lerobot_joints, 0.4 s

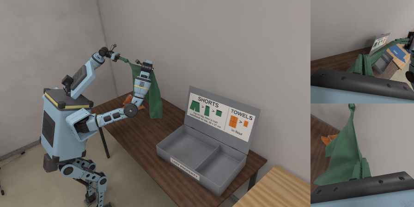R joints 119 34 -27 63 87 -87 -85, 647 -270 615, 59 70 -40, 57 0 82, 3. L joints 125 19 -50 69 84 -68 12, 653 39 609, 58 -70 -41, -70 -69 19, 4. Torso joints 429. Base. Camera -305 -1513 1267, 53 66 -53, 74 -66 -9
{"right_j1.pos": 118.8, "right_j2.pos": 33.6, "right_j3.pos": -27.4, "right_j4.pos": 63.1, "right_j5.pos": 86.6, "right_j6.pos": -87.4, "right_j7.pos": -84.9, "right_grip.pos": 3, "left_j1.pos": 125.3, "left_j2.pos": 19.3, "left_j3.pos": -50.4, "left_j4.pos": 68.9, "left_j5.pos": 83.6, "left_j6.pos": -68.4, "left_j7.pos": 12.2, "left_grip.pos": 3, "t1.pos": 429.0, "forward.pos": 0.0, "left.pos": 0.0, "turn_left.pos": 0.0}

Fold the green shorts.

{"right_j1.pos": 118.7, "right_j2.pos": 33.7, "right_j3.pos": -27.3, "right_j4.pos": 63.3, "right_j5.pos": 86.6, "right_j6.pos": -87.3, "right_j7.pos": -84.8, "right_grip.pos": 0, "left_j1.pos": 124.4, "left_j2.pos": 18.7, "left_j3.pos": -48.4, "left_j4.pos": 69.0, "left_j5.pos": 81.9, "left_j6.pos": -69.5, "left_j7.pos": 48.0, "left_grip.pos": 5, "t1.pos": 429.1, "forward.pos": 0.0, "left.pos": 0.0, "turn_left.pos": 0.0}
